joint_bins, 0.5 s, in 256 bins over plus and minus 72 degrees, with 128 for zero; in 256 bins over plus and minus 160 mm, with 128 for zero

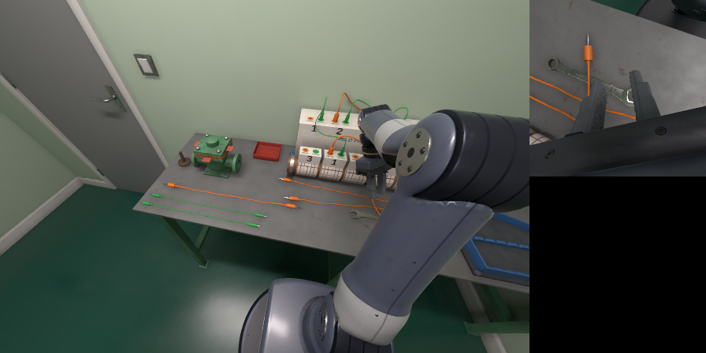R joints 4 27 79 -21 99 -40, 416 -105 1008, -44 -32 -84, -60 80 1, 28. Torso joints 429. Base. Head 12 48. Camera 18 170 1453, 65 14 -74, 21 -98 0

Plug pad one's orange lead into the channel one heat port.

126 136 125 119 129 125 66 128 128 128 128 128 128
